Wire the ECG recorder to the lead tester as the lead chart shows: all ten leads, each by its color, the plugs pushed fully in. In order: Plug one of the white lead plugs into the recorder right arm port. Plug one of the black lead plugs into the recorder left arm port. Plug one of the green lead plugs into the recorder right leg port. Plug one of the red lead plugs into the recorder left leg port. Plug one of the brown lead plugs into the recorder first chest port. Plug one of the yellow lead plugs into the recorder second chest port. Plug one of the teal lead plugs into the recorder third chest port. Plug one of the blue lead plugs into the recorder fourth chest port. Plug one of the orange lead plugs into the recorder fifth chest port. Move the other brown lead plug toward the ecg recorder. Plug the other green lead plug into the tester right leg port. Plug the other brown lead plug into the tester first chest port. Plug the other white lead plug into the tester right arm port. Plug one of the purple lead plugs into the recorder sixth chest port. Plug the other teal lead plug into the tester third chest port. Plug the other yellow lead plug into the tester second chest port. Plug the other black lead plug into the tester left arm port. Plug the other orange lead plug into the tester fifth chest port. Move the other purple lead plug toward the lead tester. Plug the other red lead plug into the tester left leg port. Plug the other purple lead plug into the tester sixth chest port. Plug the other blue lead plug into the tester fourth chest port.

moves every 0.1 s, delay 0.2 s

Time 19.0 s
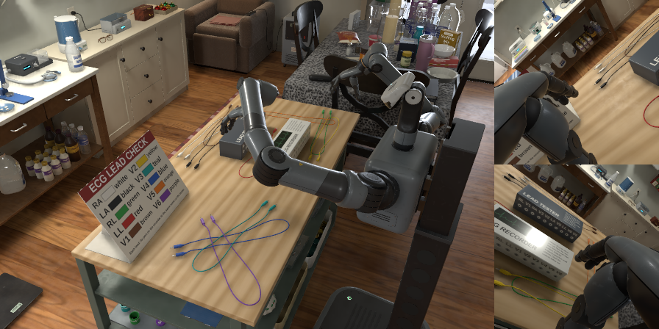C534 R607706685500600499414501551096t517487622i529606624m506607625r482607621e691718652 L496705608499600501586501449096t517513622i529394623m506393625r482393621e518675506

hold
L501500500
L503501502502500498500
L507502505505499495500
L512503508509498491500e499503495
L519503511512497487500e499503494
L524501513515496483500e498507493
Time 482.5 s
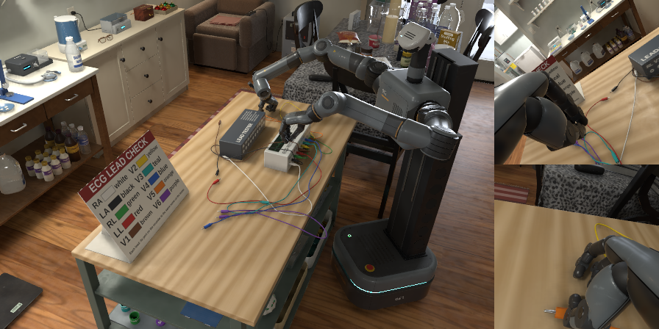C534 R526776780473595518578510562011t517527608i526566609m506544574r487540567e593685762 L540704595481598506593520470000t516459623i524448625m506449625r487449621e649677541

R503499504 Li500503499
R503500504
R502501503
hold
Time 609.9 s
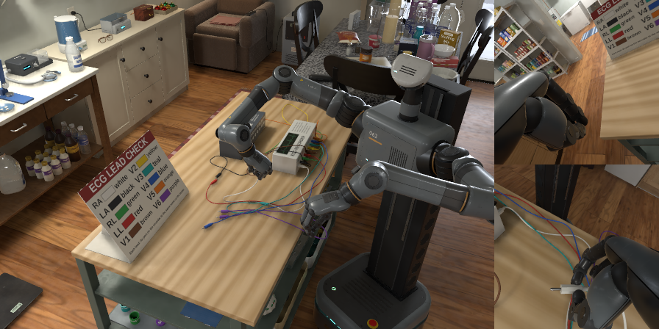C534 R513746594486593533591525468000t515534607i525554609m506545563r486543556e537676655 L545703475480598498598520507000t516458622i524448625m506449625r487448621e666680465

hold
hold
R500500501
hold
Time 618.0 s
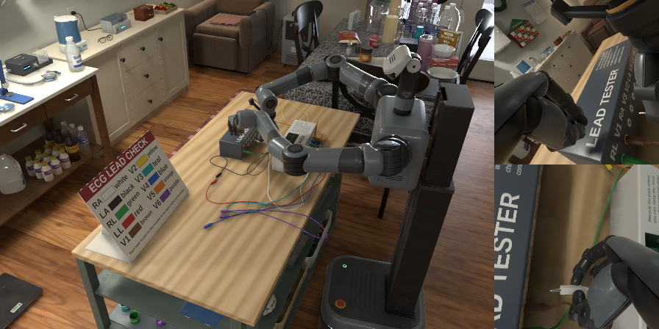C534 R519763679459586469568552552000t514535608i525554610m506545563r486543556e599685710 L491746674491595528529530409000t516459622i524448625m506449625r487448621e542705559

R501503499499501499500
R500500500500501500500
hold
hold
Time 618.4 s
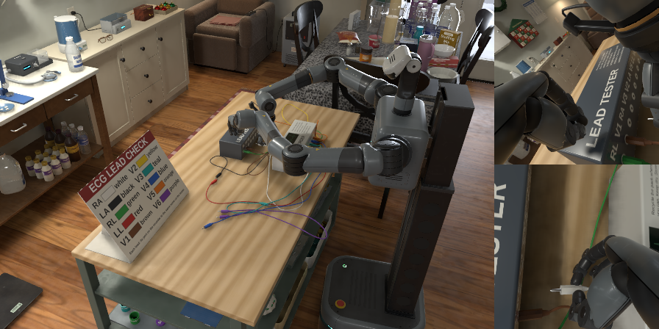C534 R520767679460586468572551547000t514535608i525554610m506545563r486543556e598688710 L491746674491596528529530409000t516459622i524448625m506449625r487448621e542705559

R496503502e496499497 L499506500
R491506504501500501500 L498512500499501500500
R490506504501499502500 L498514500
R491505503501499502500 L500512500
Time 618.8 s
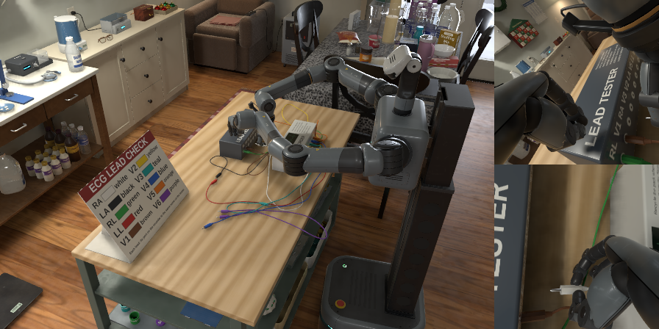C534 R518768680460586469572551547000t514535608i525554610m506545563r486543556e598687709 L491747674491596528529529409000t516459622i524448625m506449625r487448621e543705559

R492503503501500502500 L500510499
R493502503501500502500 L501508499
R494502502501500501500 L500510499t501489496i499508497m500504498
R494502502 L500511499500500500500t503480491i499514494m500507496
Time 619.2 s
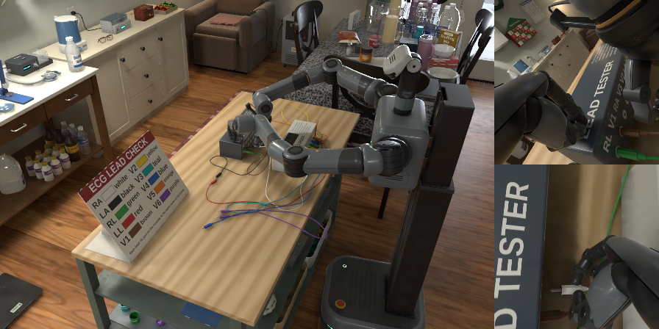C534 R514769681457585470570552548000t514535608i525554610m506545563r486543556e595689708 L490751674491596528528529409000t516458622i524448625m506449625r487448621e543707560

R495502502 L500511500t504477488i499517492m500509495
R495501503
R495501503
R495501502 Lt505479490i499516492
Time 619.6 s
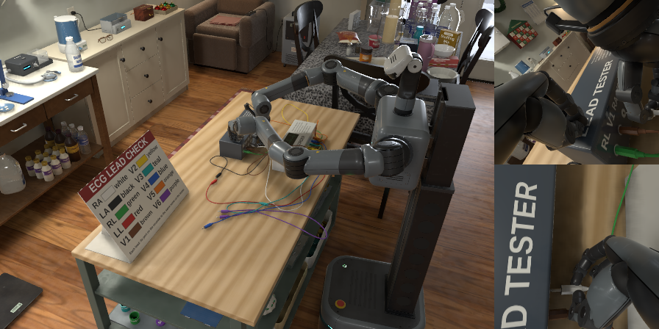C534 R512770681457585470570552549000t514535608i525554610m506545563r486543556e594690706 L491752674490595529528530409000t515454620i524449625m506449624r487448621e543708559

R496501501 Lt505478490i499517492
Li498519492m500509496r500504500
hold
hold
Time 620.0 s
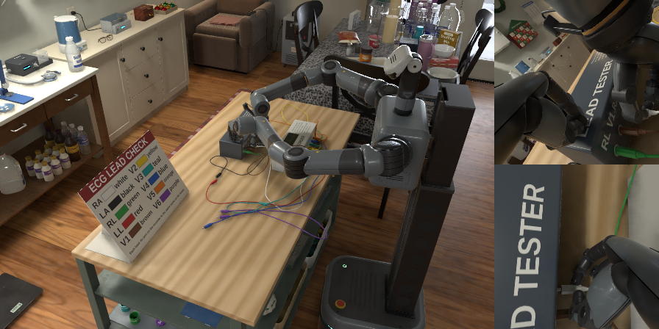C534 R511770682457585470570552549000t515535608i525554610m506545563r486543556e593690706 L491752674490595529528530409000t515454620i524449625m506449624r487448621e543708560

hold
Li499517491m500508496r500497500
R498501501
R497502502
Li498519492m500509496r500502500
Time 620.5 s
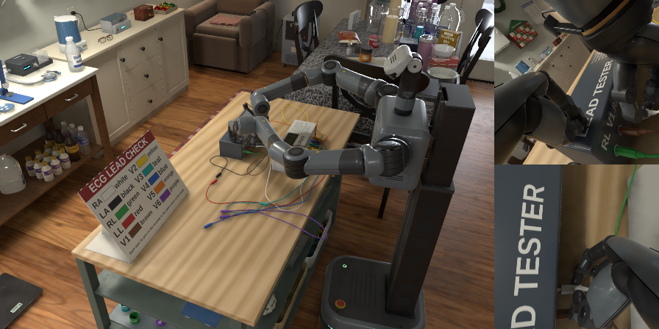C534 R511770682457585470570552549000t515535608i525554610m506545563r486543556e593690706 L491752674490595529528530409000t515453621i524449625m506449624r487452621e543708559

R498501501 Lr500503500
Rt504511495i499489493
Rt504509496i499490494 Li499517491r500497500
R498501501t504512494i499488492 L499511500
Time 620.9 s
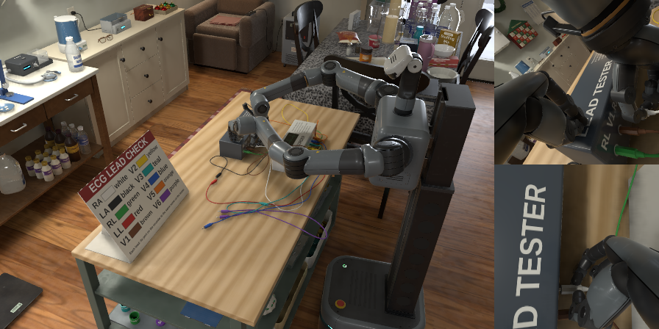C534 R511770682457585470570552549000t515535608i525554610m506545563r486543556e593690705 L491752674490595529528530409000t515453621i524449625m506449624r487451621e543708559

R496501501t504511495i499489493 L499513500
R494501501t504512494i499488492 L499514500r500499500
R492501502t505514493i499486491 L500516500
R490501503t505516492i499485489
